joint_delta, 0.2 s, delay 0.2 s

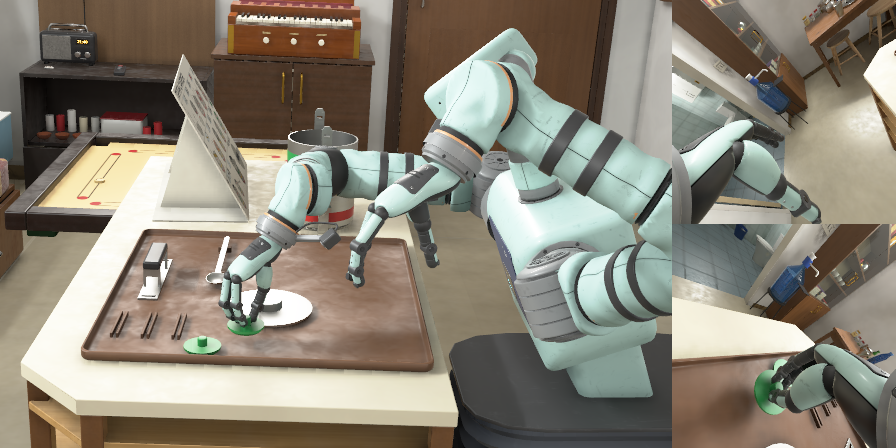R joints 108 32 -63 98 90 -94 83, 560 94 50, 1 0 -100, 83 56 1, 6, tips 13 31 104, 21 50 105, 6 50 105. L joints 88 137 -28 117 144 -110 84, 386 431 267, 0 0 -100, -87 -50 0, 81, tips 13 10 103, 18 -89 104, 3 -90 105. Torso joints 83. Base. Camera 487 1382 640, -4 -94 -33, -100 2 5

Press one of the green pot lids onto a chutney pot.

R562588476552589402688494t502513495i499494498m499493497 L500500499500499500500500
